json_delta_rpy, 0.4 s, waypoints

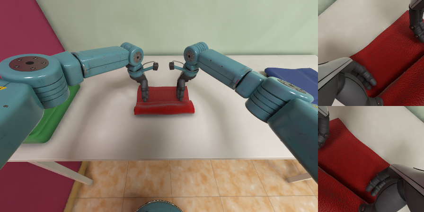R 607 -105 841, -52 9 -85, 86 0 -52, 29, tips 15 25 124, 21 69 125, 4 69 126. L 602 67 841, -52 -9 -85, -85 0 52, 28, tips 15 -25 124, 21 -69 125, 4 -69 125. Base. Head 0 50. Camera 172 0 1291, 64 0 -77, 0 -100 0

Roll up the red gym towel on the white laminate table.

{"right": {"position": {"x": -22.0, "y": 0.3, "z": -5.5}, "rotation": {"roll": 0.0, "pitch": 5.7, "yaw": 0.0}, "grip": 0.29, "thumb": {"thumb_x": 0.3, "thumb_y": 0.8, "thumb_z": 0.0}, "index": {"index_x": 0.0, "index_y": -0.3, "index_z": 0.1}, "middle": {"middle_x": 0.0, "middle_y": -1.1, "middle_z": 0.0}}, "left": {"position": {"x": -22.1, "y": -0.2, "z": -4.8}, "rotation": {"roll": 0.0, "pitch": 5.7, "yaw": 0.0}, "grip": 0.31, "thumb": {"thumb_x": -0.2, "thumb_y": 0.0, "thumb_z": 0.0}, "index": {"index_x": 0.0, "index_y": 1.0, "index_z": 0.0}, "middle": {"middle_x": 0.0, "middle_y": 1.0, "middle_z": 0.0}}, "base": {"forward": 0.1, "left": 0.0, "turn_left": 0.0}}
